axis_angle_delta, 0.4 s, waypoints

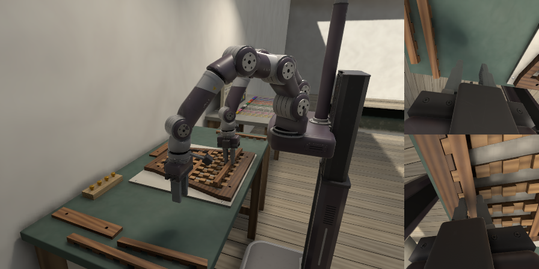R 303 129 71, -10 0 -99, 99 -1 -10, 21. L 339 555 131, 0 0 -100, 0 -100 0, 34. Base. Camera 21 1148 566, 36 -87 -33, -92 -39 1

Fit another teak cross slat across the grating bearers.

right position: 0.0 0.1 -0.3; rotation: -0.71 -0.29 0.64 0.1; gripper: 0.0
left position: 0.0 0.0 0.0; rotation: -0.91 -0.39 0.14 0.1
base: 0.0 0.0 0.0
